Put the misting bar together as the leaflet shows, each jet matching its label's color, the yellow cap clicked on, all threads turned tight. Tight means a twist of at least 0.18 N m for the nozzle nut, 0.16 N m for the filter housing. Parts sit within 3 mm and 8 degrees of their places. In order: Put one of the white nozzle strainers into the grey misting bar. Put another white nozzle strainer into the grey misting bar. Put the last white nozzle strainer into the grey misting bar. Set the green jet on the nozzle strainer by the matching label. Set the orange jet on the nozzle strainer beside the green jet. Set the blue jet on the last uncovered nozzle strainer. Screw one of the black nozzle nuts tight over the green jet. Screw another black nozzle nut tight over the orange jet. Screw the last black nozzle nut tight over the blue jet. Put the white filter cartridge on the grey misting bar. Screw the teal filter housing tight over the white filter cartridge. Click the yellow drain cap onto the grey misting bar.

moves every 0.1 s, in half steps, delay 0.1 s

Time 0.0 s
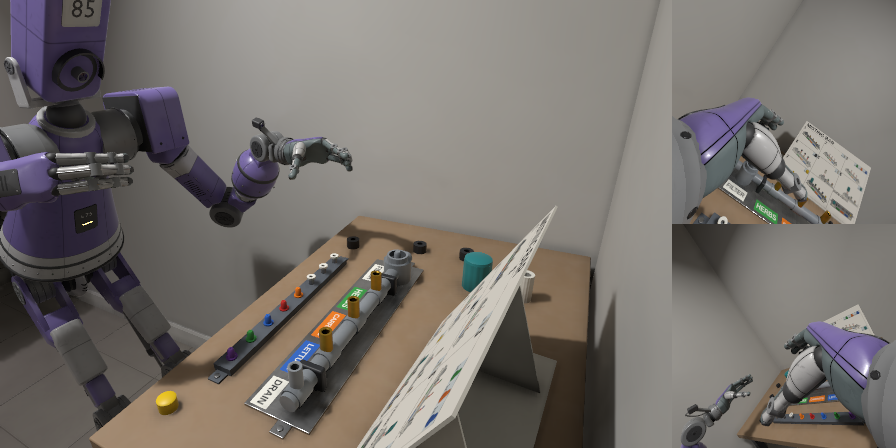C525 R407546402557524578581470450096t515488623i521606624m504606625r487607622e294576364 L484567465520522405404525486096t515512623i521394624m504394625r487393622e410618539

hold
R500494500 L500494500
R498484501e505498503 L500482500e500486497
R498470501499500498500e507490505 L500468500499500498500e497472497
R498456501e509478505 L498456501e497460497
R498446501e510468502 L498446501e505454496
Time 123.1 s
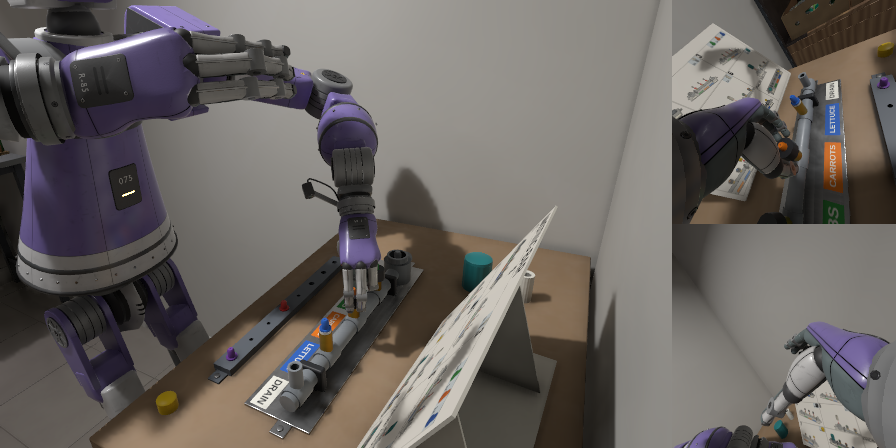C525 R473511354549524584586470458096t515488623i521606624m504606625r487607622e367550313 L500606402500600501477499597042t515482625i524425626m507424625r490460566e488539498

L503500500500408497500
L504500499499398498500t500495500i500505500m500504500
L503500497499394498500t500494500i500506500m500505500
L502500499502400499500t500494500i500506500m500505500
L500500500502418499500t500495500i500507500m500505500
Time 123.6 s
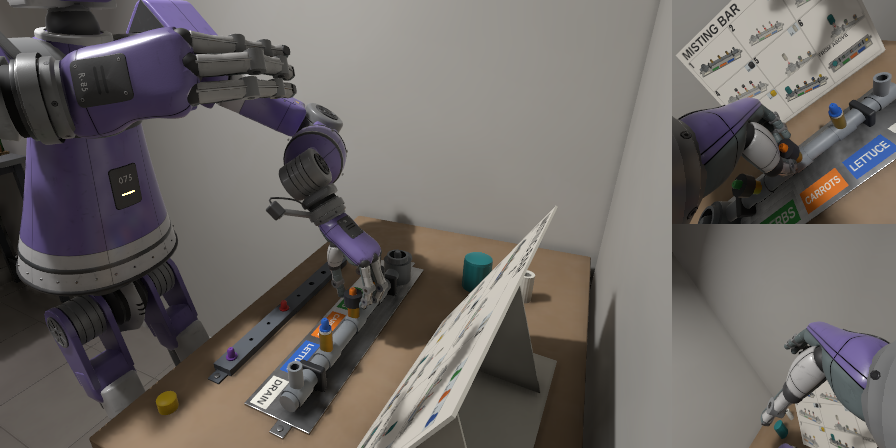C525 R473511354549524584586470458096t515488623i521606624m504606625r487607622e367550313 L500605402500600500410500543033t515477625i524430626m507429625r490460566e482556489

L498500501502440499500t500500499i500506500m500505500
L498500501502468499500i500507499m500505500
L500502500i500502499m500505500
Lm500505500
Li499501500m500501500
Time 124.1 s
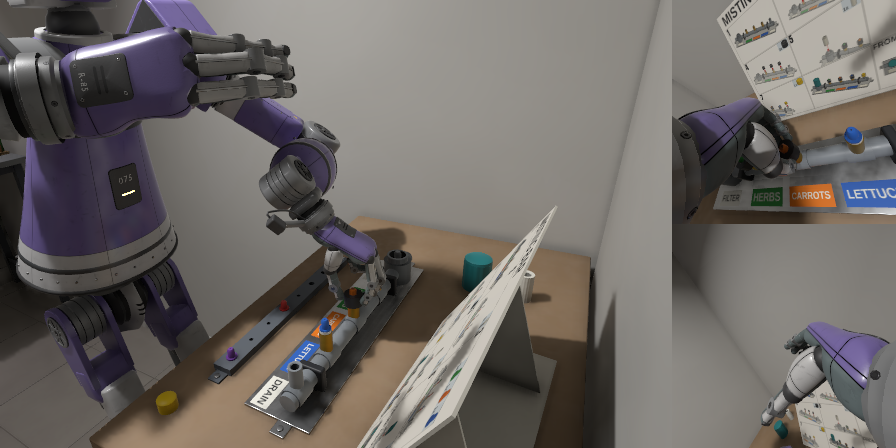C525 R473511354549524584586470458096t515488623i521606624m504606625r487607622e366550313 L500605402501600500401501517028t515478624i524435625m507435626r490460566e480561482

Lt501492499i499505499m500502499r500500499
Lt501487497i499508498m499505497r500500497
L498500501500518500500i499508498
L500500500500540500500t501488498i498509498m500506498r500500497
L500500500501566502500m500506498r500500497
L500500500501590502500t500486497i498510497m500507498e513444567
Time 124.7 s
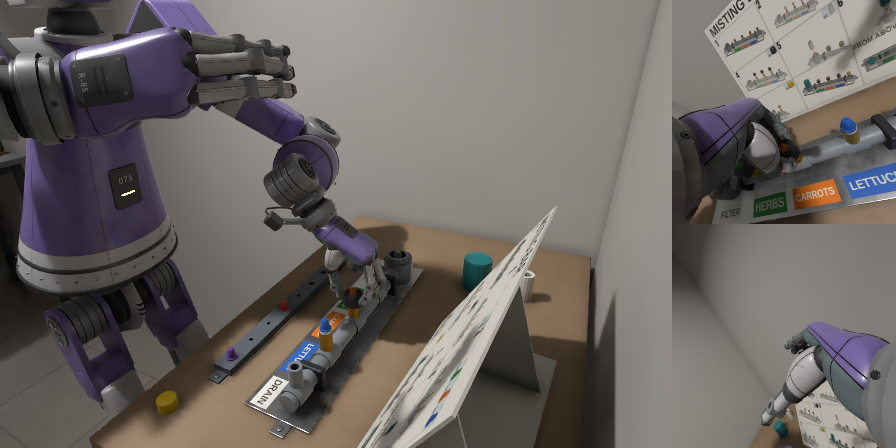C525 R473511354549524584586470458096t515488623i521606624m504606625r487607622e366550313 L500605402501600501410500544024t516475624i524436626m506436625r490460562e481557489

L498502501500602500500t500484496r500500497
L498502501500606503500t500483496i499511497m500508497
L500502503500598503500r500499497e522438524
L500502503498588501500e531428503
L500502503498580501500r500499498e534428485
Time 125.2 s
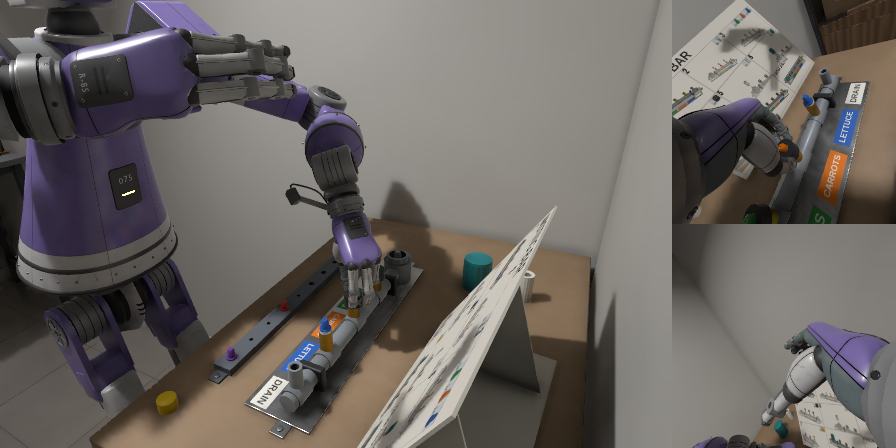C525 R473511353549524584586470458096t515488623i521606624m504606625r487607622e367550313 L500606402501600501479500598023t515475624i525436626m506436625r490459558e487540498

L503502503501574502500
L503502503501574502500t500484496r500499499
L503502503500576500500
L503502503500588500500
L503502503501600502500
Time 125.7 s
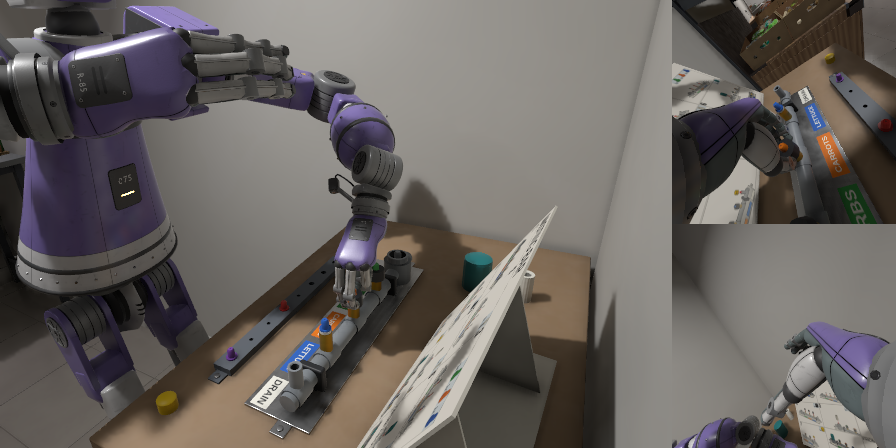C525 R472511353549524584586470458096t515488623i521606624m504606625r487607622e367550313 L500606402501600500548499588023t516474624i525436626m506436625r490458556e492537489

L501502502501608502500e517508406
L503500500500608500500
L503500500502606499500
L503502500503606500500e504494397
L503502500503606500500e500482399
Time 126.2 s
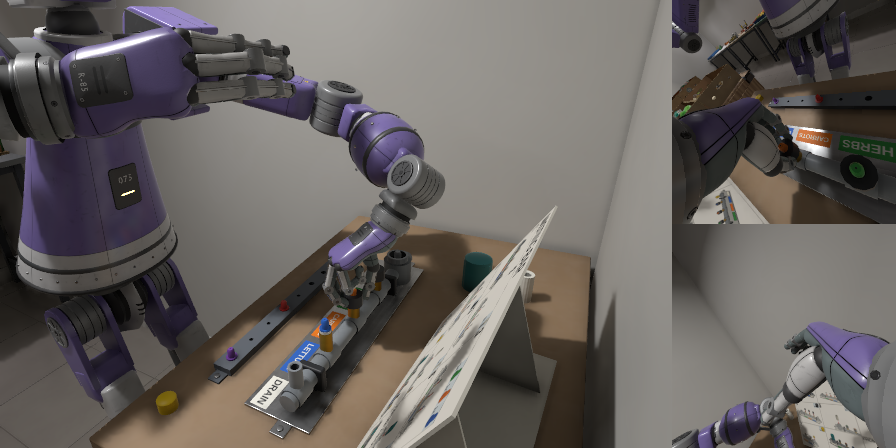C525 R472511354549524584586470458096t515488623i521606624m504606625r487607622e367550313 L500606402500600499600500508023t515474624i525436626m506435625r490458556e494538463

L503500500502602499500
L503500500502582499500
L503500500502556499500t499489497i498508497m500506497r500499499
L503500500502508499500t500497499i499502499m500502499r500499500
L503500500502462499500t500501500i500499500m500499500r500501500e502498519
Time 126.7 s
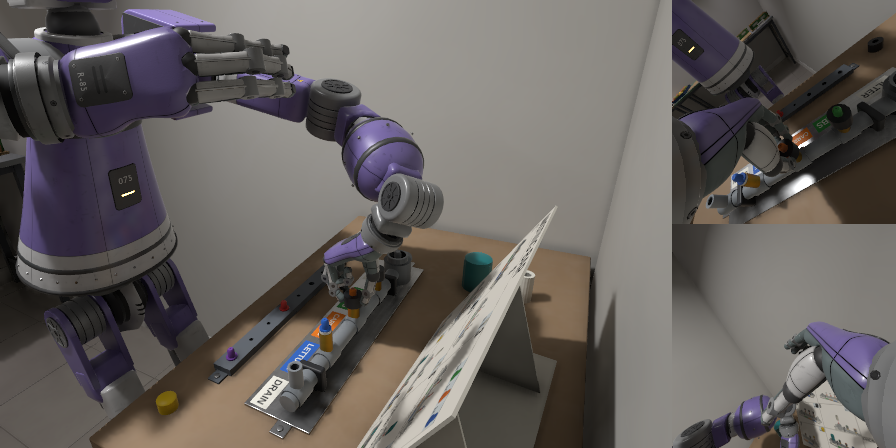C525 R472511353549524584586470458096t515488623i521606624m504606625r487607622e367550313 L500606402500600500588500452025t514474624i525435626m506435625r490457556e493536450

L503500500500426500500t501501500i500499500m500499500r500501501
L502500499500402500500t501502500i500498500m500499500
L502502499500392500500t501503500i500498500m500499500e506508593
L502500499500394500500t500506500i500493499m500494499r500500502
L500498500500396500500t500506500i499489499m500491499r500501505
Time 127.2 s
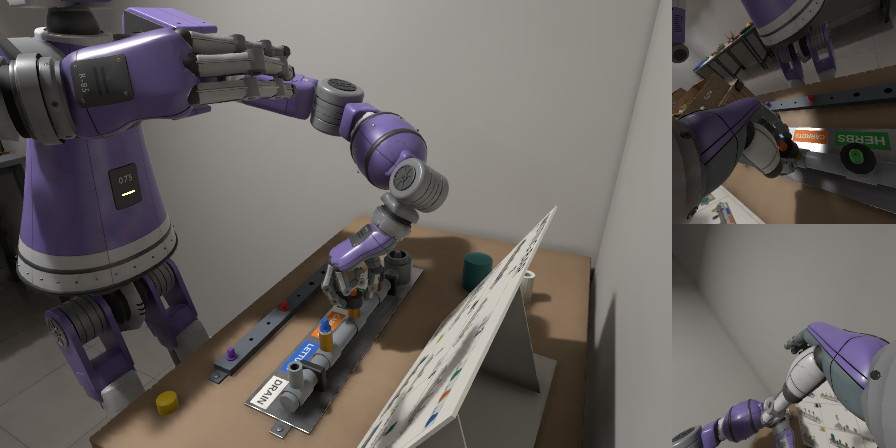C525 R473511354549524584586470458096t515488623i521606624m504606625r487607622e367550313 L500606402501600501594499534033t515478624i525430626m506430625r490458557e495537469

L500498500497394500500t500503500i499492499r500501505e490492601
L500500503497392500500i499497500m500497500r500501505
L500500503498396501500i499501500r500501504
L498500501498408501500i500502500r500501504
L499498498497422500500m500501500
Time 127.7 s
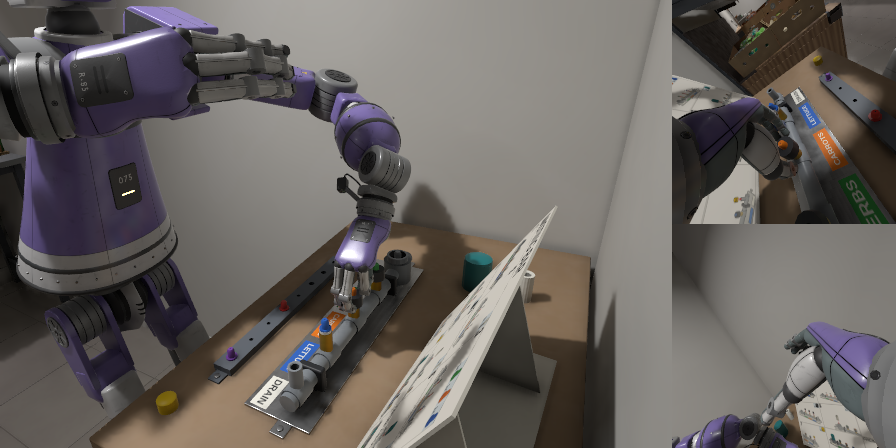C525 R473511354549524584586470458096t515488623i521606624m504606625r487607622e366550313 L501606403501600501529499596042t515481624i524424625m506424625r490460565e491534492

L496500498497430500500
L496500498498428501500e481526528
L499500498498426501500e471560524
L501500502500418500500e466580515
L503498500500406497500
